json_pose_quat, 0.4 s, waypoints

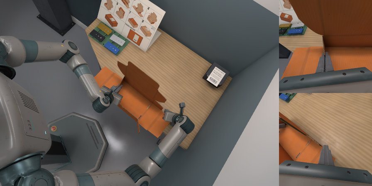R 692 -157 901, 7 46 -88, 79 -56 -24, 0. L 509 112 880, 59 40 -70, 56 -83 0, 2. Base. Camera 344 -271 2099, 20 23 -95, 89 -45 8
{"right": {"position": [0.692, -0.157, 0.901], "rotation": [0.201, -0.874, -0.422, -0.134], "gripper": 0.000}, "left": {"position": [0.509, 0.112, 0.880], "rotation": [0.115, -0.882, -0.268, -0.370], "gripper": 0.002}, "base": [0.000, 0.000, 0.000]}

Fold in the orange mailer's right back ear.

{"right": {"position": [0.660, -0.127, 0.899], "rotation": [0.229, -0.810, -0.510, -0.175]}, "left": {"position": [0.511, 0.112, 0.863], "rotation": [0.104, -0.891, -0.268, -0.350], "gripper": 0.000}, "base": [0.000, 0.000, -0.001]}
